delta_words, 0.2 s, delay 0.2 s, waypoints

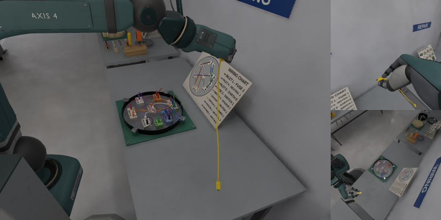R 149 224 483, 42 66 62, 84 -1 -55, 1, tips 16 35 125, 16 58 126, 7 44 64. Base. Camera 766, 0 65 76, 100 0 0

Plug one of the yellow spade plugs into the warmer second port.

R away 2 tipaway 0 close 1t500507498i501493498m500500500 B491500501
